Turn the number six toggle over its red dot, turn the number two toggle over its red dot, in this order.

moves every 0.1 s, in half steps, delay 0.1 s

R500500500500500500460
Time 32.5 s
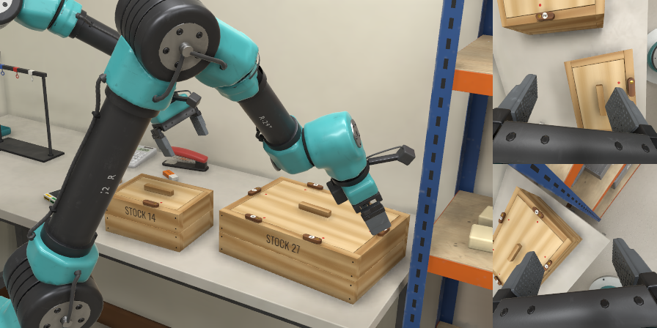C521 R559635538543582536526527407094 L465640635543590495428530437094

R502502507496496499460
R503506517491490497460
R505512530484484496460
R506516537479478496460
R509516542476474493460
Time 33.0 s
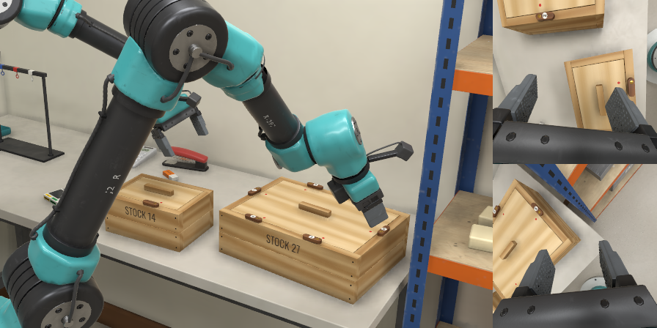C521 R560637543542584533534519408057 L465640635543590495428530437094

R511516544476474493460
R512516542476476493460
R513520541474476495465
R515518539476476493500
R518518539476476493500
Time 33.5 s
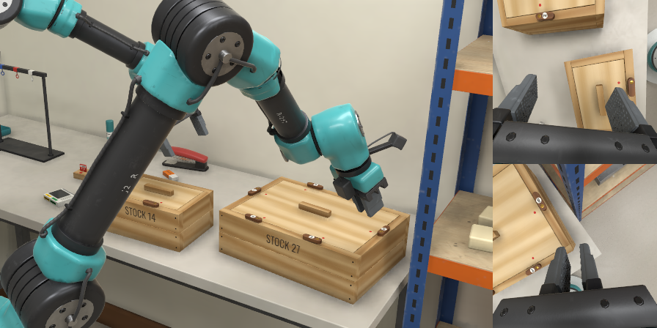C521 R563642554540589522556495417012 L465640635543590495428530437094

R520518539476474493500
R522520538477474495500
R523520536476474493500
R525522535476476493500
R527522535476476493500
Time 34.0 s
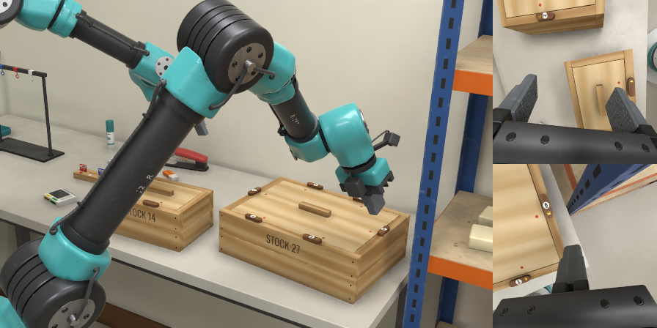C521 R569647565542590512573474437000 L465640635543590495428530437094

R529522533476476493500
R530524532476474493500
R530526529476476493500
R529526528479478493500
R523522522483482495500
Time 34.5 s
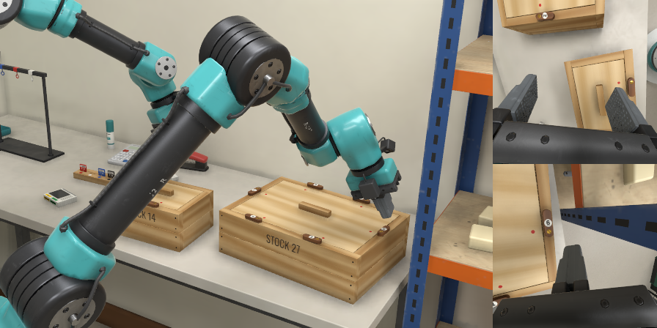C521 R577654573546589501583458462000 L465640635543590495428530437094

R514512514489488497500
R506504506
hold
hold
hold
R501504504
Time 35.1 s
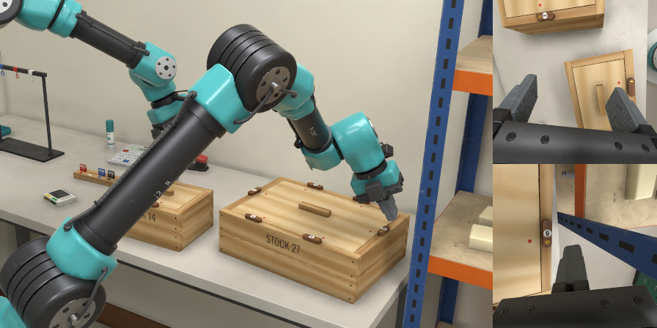C521 R579656576547588498584454471000 L465640635543590495428530437094

R507508510
R513516515
R517524520
R513536518
R509542511
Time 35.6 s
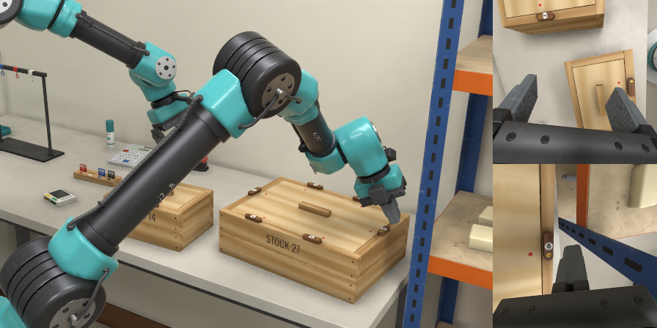C521 R582661579547588498584455471000 L465640635543590495428530437094

R503538506
R499528504
R494514509
R492504514
R492500520
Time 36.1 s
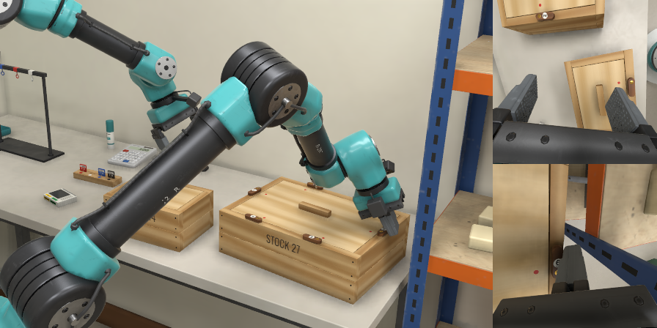C521 R582668582547588498584455471000 L465640635543590495428530437094

R492500523
R495500526
R495500526
R491502524
R483500520
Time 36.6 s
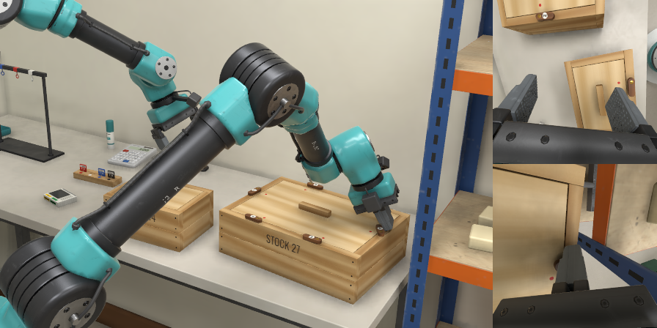C521 R580668588547588498584454471000 L465640635543590495428530437094

R478500512
R476500505
R480500500
R486500497
R491500497
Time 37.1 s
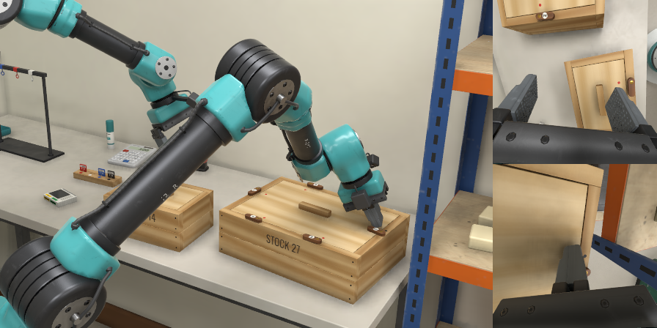C521 R575668590547588499584454471000 L465640635543590495428530437094

hold
hold
hold
R501490501 L507502501500498500460
R500476503500500500540 L518504501499494501460
R493452496500500503540 L535508504496486501460
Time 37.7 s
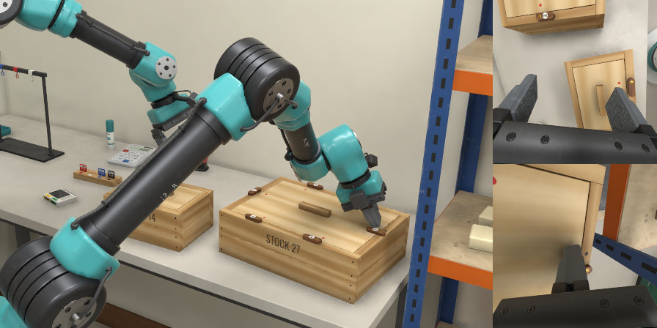C521 R574667590547588499584455471000 L466640635543590495429530437094

R481436488500500503540 L551512505496480501460
R467428477500500506540 L562516507496476501460
R454434467499500507540 L571520507496474501460
R446440461500500508540 L572522506496472501460
R441448457500500508540 L574526504494472503460
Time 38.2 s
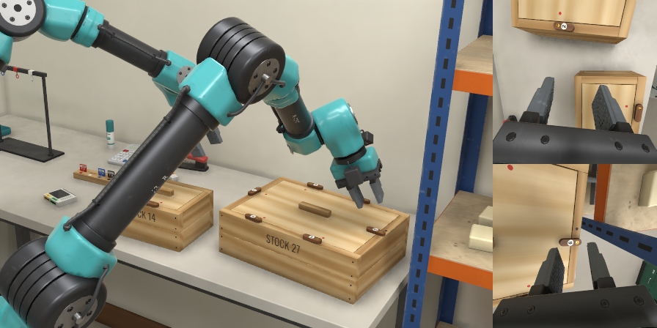C521 R566650584543590499586458471043 L482644636541591500443526422044

R440454456500500508540 L572530503494472503460
R444464460499500507537 L568532502496474501500
R458476468500500506500 L558532500496476501500
R473488479 L550534501496478501500
R487496490 L534526499499484501500
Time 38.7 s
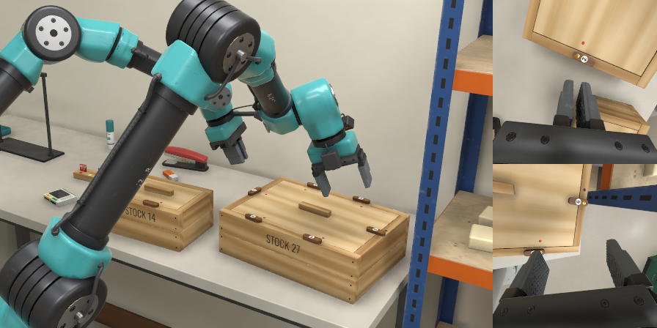C521 R553640575538592499588463471084 L498652637539592504461520410004

L518518498500490500500
L507508498
R500500500
hold
hold
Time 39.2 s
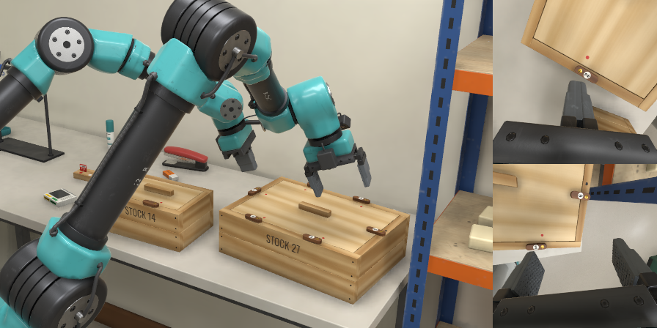C521 R552640574538593499589464471094 L503656637538592507469519407000

L501506499
L501512493
L501526490
L503536489
L501542493
L501538496
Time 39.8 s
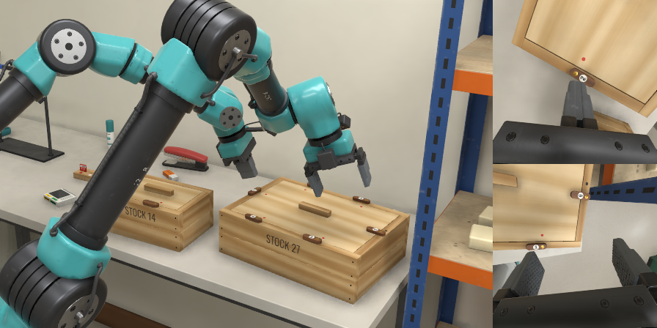C521 R552640574538593499589464471094 L504662635538592507469519407000

L503528497
L507516493
L510508487
L512502481
L515502479
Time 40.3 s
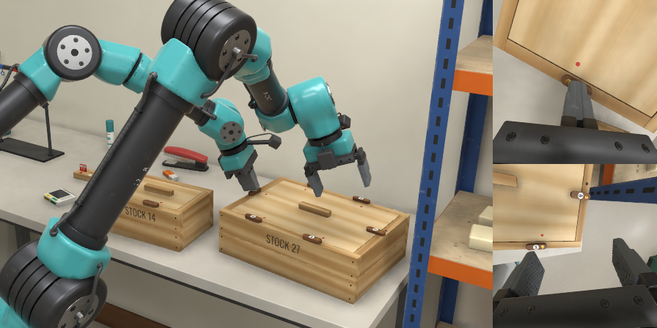C521 R552640574538593499589464471094 L506667633538592507469519407000

L519502480
L521502481
L522502483
L524502484
L525504488
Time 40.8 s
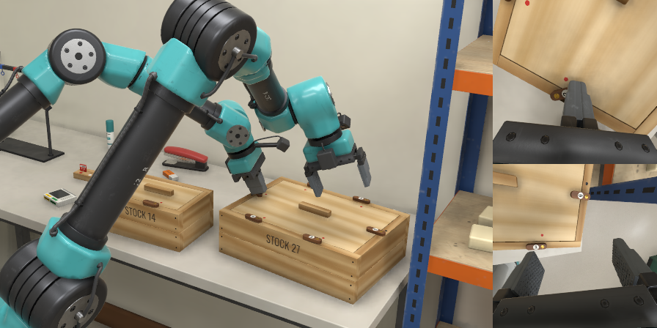C521 R552640574538593499589464471094 L510667629538592507469520407000

L523504494
L516504498
L510502501
hold
hold
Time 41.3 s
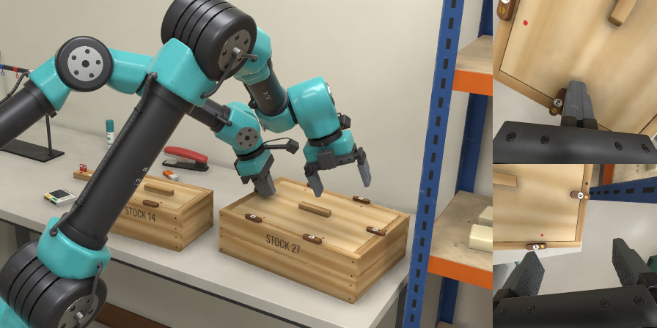C521 R552640573538593499589464471094 L515668627538592507469519407000

hold
L496486496
L490470493500500500540
L480448486500500500540
L467432482500500500540
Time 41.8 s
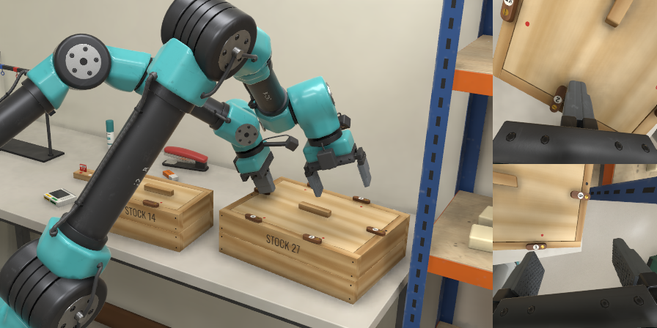C521 R552640574538593499589464471094 L514664626538592507469519407003

L451426475500500500540
L439432471499500501540
L430438469499500501540
L426448464499500501540
L424458463499500501540
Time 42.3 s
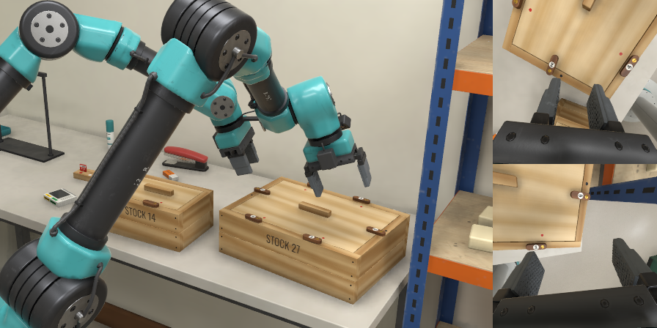C521 R552640574538593499589464471094 L498645619538592506469519407048

L429468464501500501540
L443478473500500500533
L464488482499500501500
L483494492
hold
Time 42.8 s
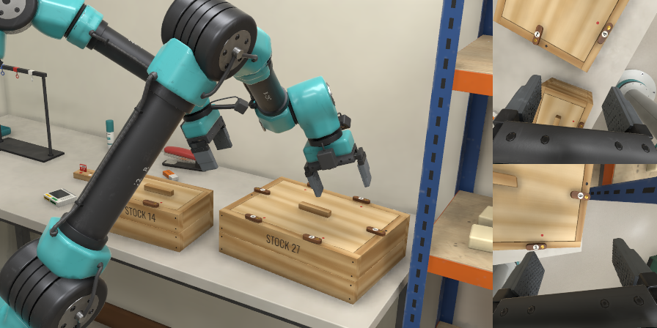C521 R552640574538593499589464471094 L484639612537592506469519407088

hold
hold
hold
hold
hold
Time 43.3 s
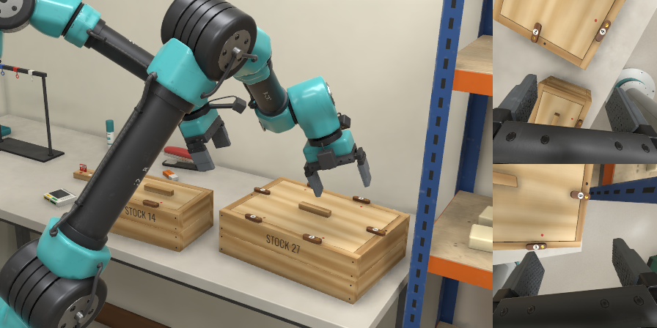C521 R552640574538593499589464471094 L484639611537593506469519407094

hold
hold
hold
hold
hold
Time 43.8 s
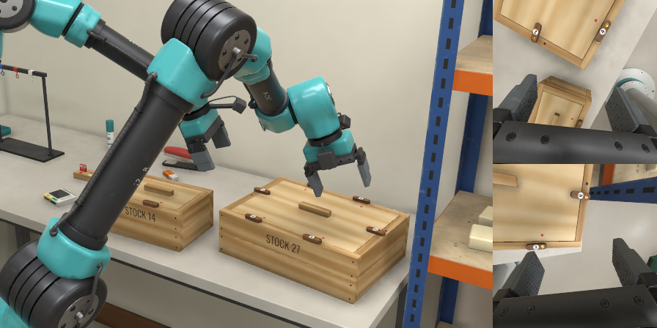C521 R552640574538593499589464471094 L484639611537593506469519407094

done
